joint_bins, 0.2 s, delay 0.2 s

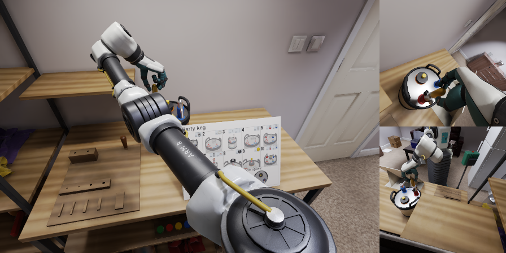R joints 80 23 29 -34 -107 82, 544 -562 352, 1 0 -100, -42 -91 0, 24, tips 15 27 125, 24 66 126, 7 66 126, -10 41 64, -22 40 58. Torso joints 366. Base. Head -56 38. Camera 54 -77 699, 42 -65 -63, -83 -56 2

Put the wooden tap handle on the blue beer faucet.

125 125 146 126 124 109 104 128 127 128 128 129 128 128 129 128 128 127 128 128 128 128 128 128 128 128 128 128
